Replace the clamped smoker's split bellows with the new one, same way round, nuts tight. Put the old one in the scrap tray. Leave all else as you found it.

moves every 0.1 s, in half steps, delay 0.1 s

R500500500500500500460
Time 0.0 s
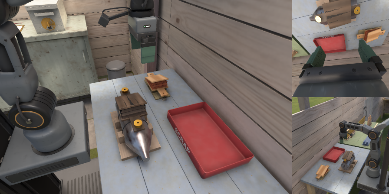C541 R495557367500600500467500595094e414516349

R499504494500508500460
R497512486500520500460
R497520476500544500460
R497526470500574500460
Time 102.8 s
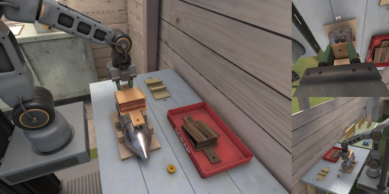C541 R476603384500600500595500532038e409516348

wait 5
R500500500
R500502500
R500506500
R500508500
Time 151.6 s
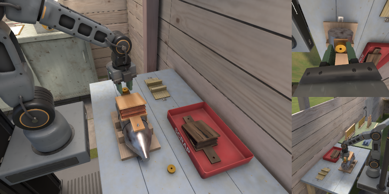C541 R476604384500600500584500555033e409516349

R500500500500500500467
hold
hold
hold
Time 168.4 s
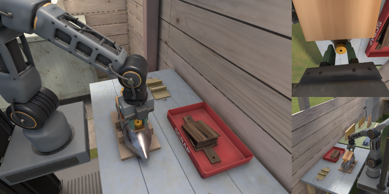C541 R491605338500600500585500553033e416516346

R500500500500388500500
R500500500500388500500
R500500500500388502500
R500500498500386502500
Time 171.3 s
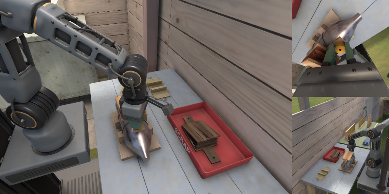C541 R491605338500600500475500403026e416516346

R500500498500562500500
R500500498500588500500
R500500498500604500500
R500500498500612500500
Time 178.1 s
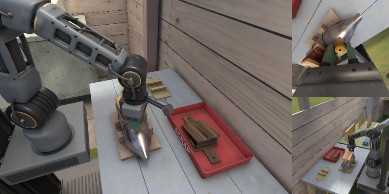C541 R491605338500600500475500403032e416516346

hold
hold
hold
hold
hold
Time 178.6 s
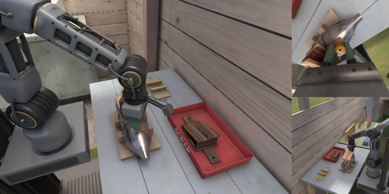C541 R491605338500600500475500403026e416516346

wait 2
R500500498500532500500
R500500498500566500500
R500500498500588500500
R500500498500604500500
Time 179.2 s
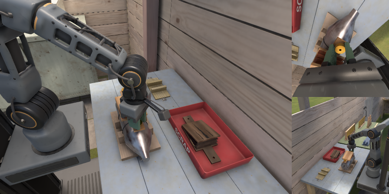C541 R491605339500600500446500416026e416516346

R500500498500612500500
R500500498500614500500
R498500498500614500500
R498500498500614500500
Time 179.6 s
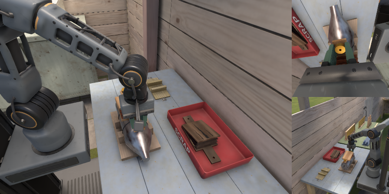C541 R491605339500600500402500481026e416517346

R498500496500614500500
R496500496500614500500
R496500498500614500500
R496500498500614500500
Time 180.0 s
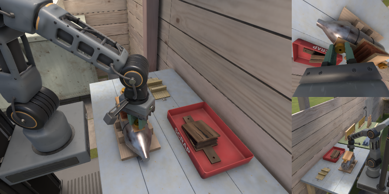C541 R492605339500600500420500560026e417517346

R496500498500612500500
R494500497500614500500
R494500497500612500500
R494500499500612500500
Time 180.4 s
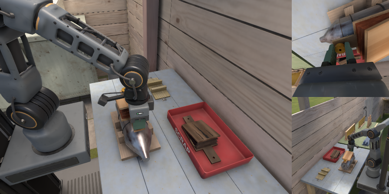C541 R492605338500600500501500600026e417517346

R494500499500614500500
R494500499500614500500
R494500501502614500500
R494500501502612500500
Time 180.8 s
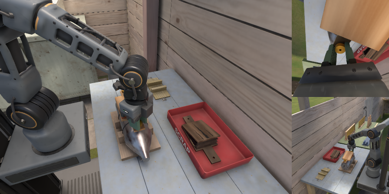C541 R492605338501600499568500574026e417517346

R496500502502614500500
R496500502502612500500
R496500502502612500500
R498500502502614500500
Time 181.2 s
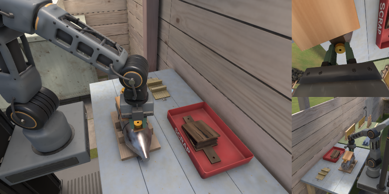C541 R491605338500600499600500499026e417517346

R498500502502612498500
R498500502500612498500
R500500502500614498500
R500500502500610498500
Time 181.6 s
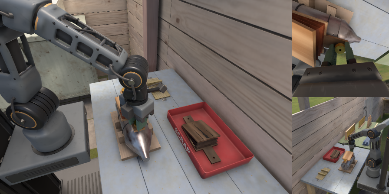C541 R491605338500600500567500426026e417517346

R500500502500598498500
R500500500500578500510
R500500500500544500507
hold
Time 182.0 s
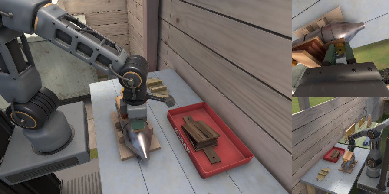C541 R491605338500600500508500400026e417517346

hold
R500500500500500500500
hold
hold
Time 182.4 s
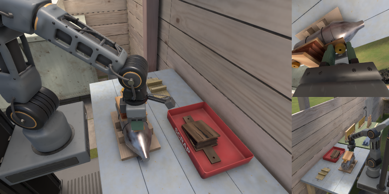C541 R491605338500600500505500400033e416517346

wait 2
R500500500500470500500
R500500500500436500500
R500500500500410500500
R500500500500398500500
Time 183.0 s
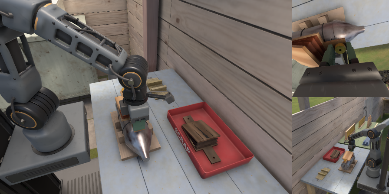C541 R491605338500600500536500407033e416517346

R500500500500390500500
R500500500500386500500
R500500500500388500500
R500500500500388500500
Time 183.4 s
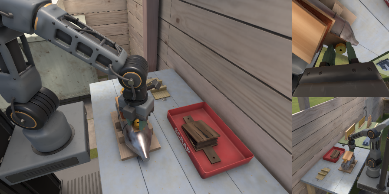C541 R491605338500600500593500462033e416517346

R500500500500388500500
R500500500500388500500
R500500500500388500500
R500500500500388500500
